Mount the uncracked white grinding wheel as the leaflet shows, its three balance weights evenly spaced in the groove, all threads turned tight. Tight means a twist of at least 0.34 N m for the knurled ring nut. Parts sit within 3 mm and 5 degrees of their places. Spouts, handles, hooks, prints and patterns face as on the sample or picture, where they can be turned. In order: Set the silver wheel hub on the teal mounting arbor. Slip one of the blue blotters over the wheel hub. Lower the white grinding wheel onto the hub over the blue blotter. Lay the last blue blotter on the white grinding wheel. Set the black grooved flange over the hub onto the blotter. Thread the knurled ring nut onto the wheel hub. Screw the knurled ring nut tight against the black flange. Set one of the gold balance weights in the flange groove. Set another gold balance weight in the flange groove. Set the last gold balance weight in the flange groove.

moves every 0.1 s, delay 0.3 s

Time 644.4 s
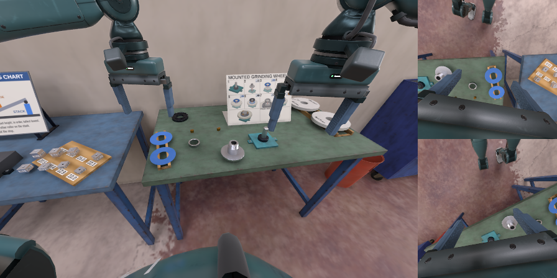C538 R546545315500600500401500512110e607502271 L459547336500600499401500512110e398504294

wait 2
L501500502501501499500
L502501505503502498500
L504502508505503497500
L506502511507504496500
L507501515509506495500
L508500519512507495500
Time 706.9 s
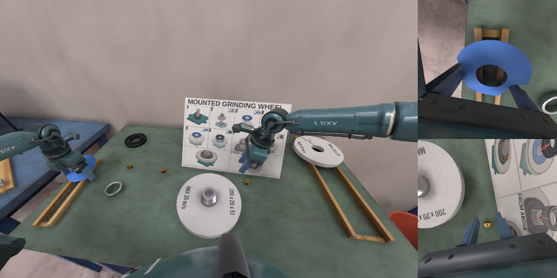C538 R527604341470595505512498599036e599528291 L367622343500600499599500484101e370549270

L529479492500510501503
L545481490500516502500
L555485487500519502500
L560487485499521502497
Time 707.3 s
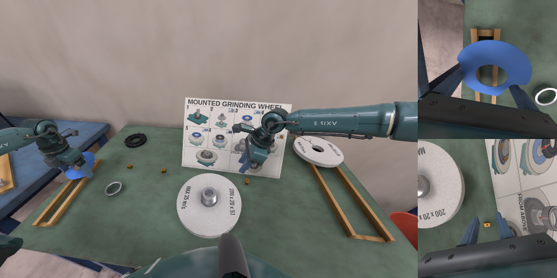C538 R527604341470595505512498599036e599528291 L371616342500600500598500479101e369547268

L562487484499522503500
L563487485499523503500
L563487484499522502500e506500519
Re498497500 L564487484498522502500
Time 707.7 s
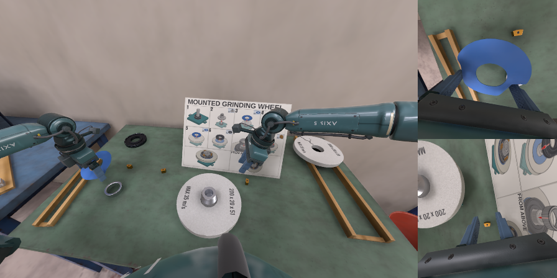C538 R527604341470595505512499599036e599528292 L394609336496600501588504453101e368546266

L562487484498522503500
L563487484498522503503
R500501500 L563487485498522502500
L563487485497522502500
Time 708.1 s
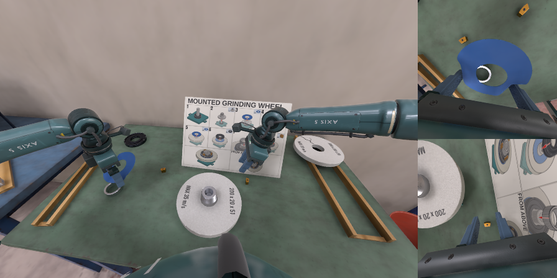C538 R527604341470595505512498599036e599527291 L420603329492600502568507427101e371545273

L563488484497522503497
L564489484497522503500
L564491483497522503500e552490546
Re500500500 L564493484497522503500e558477542
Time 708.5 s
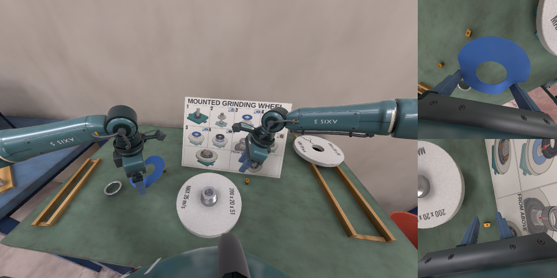C538 R527604341470595505512498599036e598526291 L446598322488599502541507409105e381547290

L562496484497521503500e561478536
Re500500500 L560498484497521502500e563481528
L555500486497519502503e560482520
L540505490497514502500
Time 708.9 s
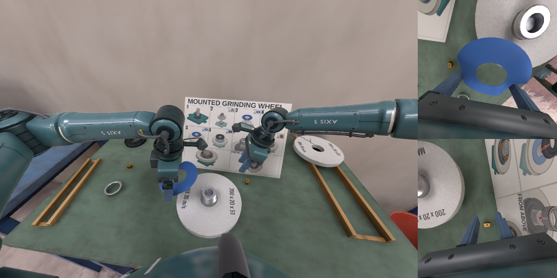C538 R527604341470595505512498599036e598526292 L472594315483599503510505401102e403544309

L525509493498508501500
L511509497499504500497
L504506499
hold
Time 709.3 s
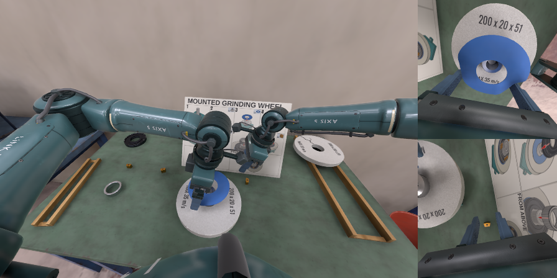C538 R527604341470595505512498599036e598526292 L491595310480598503486500401105e426537318

L500501500
hold
hold
hold
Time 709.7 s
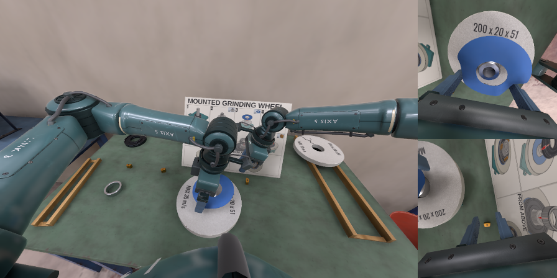C538 R527604341470595505512498599036e598526291 L494597309480598503484500401102e430538319

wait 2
L496503502504500503500
L493506503507500506500
L492510503508500506500
L493513503507500505500
L496511502504500503500
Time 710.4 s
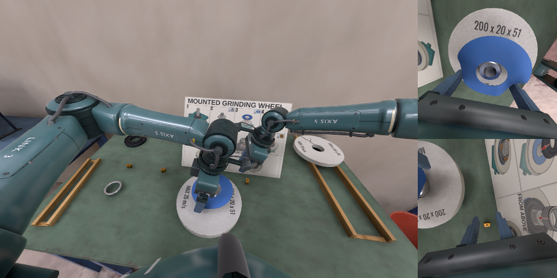C538 R527604341470595505512498599036e598526291 L493598310478597507484503401102e430538319

L499507500501500502500
L500503500
hold
hold
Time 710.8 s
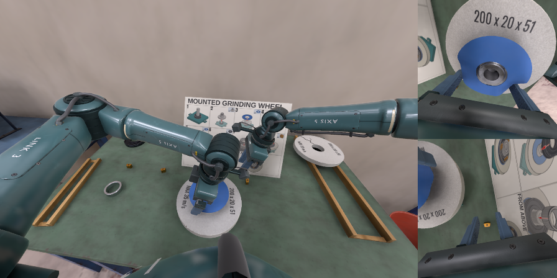C538 R527604341470595505512498599036e598526291 L490602311472595514484510402102e433539319

hold
L500500500500500500508
hold
hold
hold
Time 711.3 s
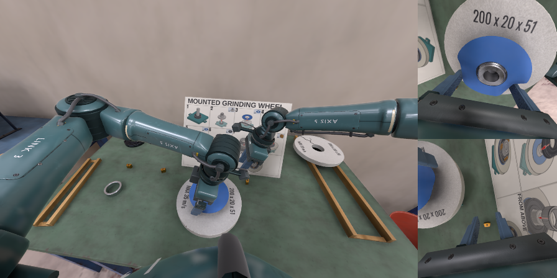C538 R527604341470595505512498599036e598526291 L490603311471595514483509402102e433539320

L498498500
L493493500
L490482502e490479497
L490468504501499499500e488466495
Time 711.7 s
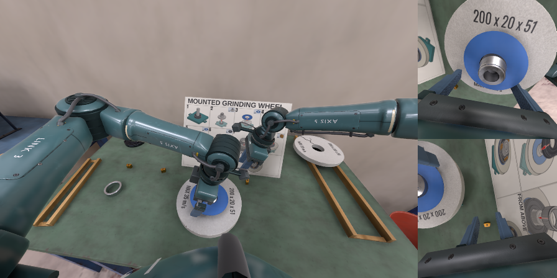C538 R527604341470595505512498599036e598526291 L490603311471595514483509402110e433539320

L484468514503493497500e478471492
L470483530507485495500e459488489
L457500542509480493500
L453508546510478492500
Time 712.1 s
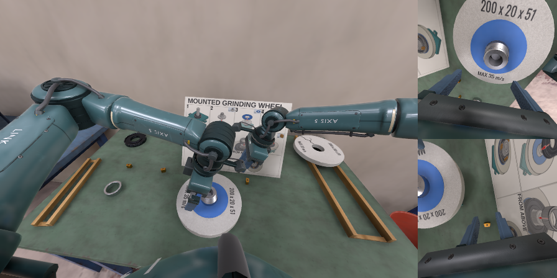C538 R527604341470595505512498599036e598526291 L486594312472595515485511402110e430532318

L453510547511477491466
L453511547511477491500
L452511547510477491500
L452511547509477490500
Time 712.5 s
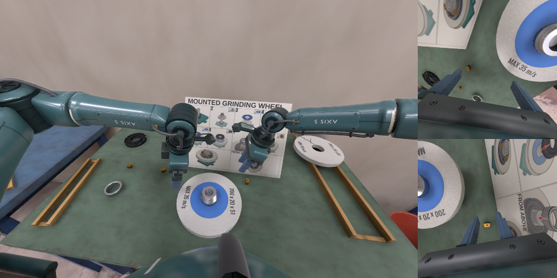C538 R527604341470595505512498599036e598526291 L470593329477596519515523404110e410530312

L453510548509477489500
L453510548509477489500e480508483
L454510547509478489500e485506486
L453511547509477489500
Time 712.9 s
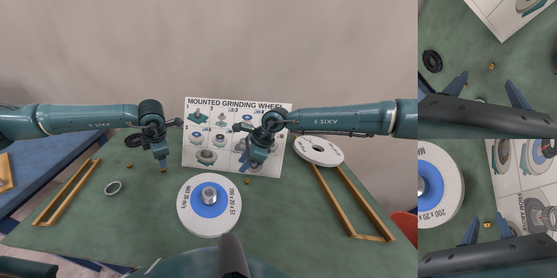C538 R527604341470595505512498599036e598526291 L450598349484595526550530419078e393536303

L453511547508477488500
L454510547507478487500
L454510547507478487500
L455510547507478487500
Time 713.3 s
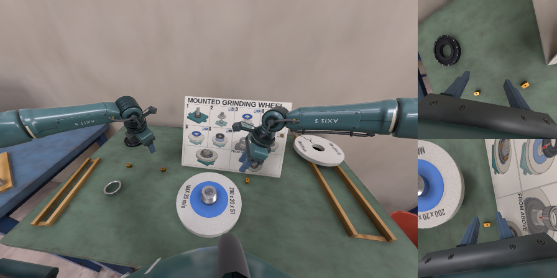C538 R527603341470595505512498599036e598526291 L430602369489594532578528444076e386539297

L456510546507478486500
L460509544506480487500
L466510537504483489500
L476511528503488491500
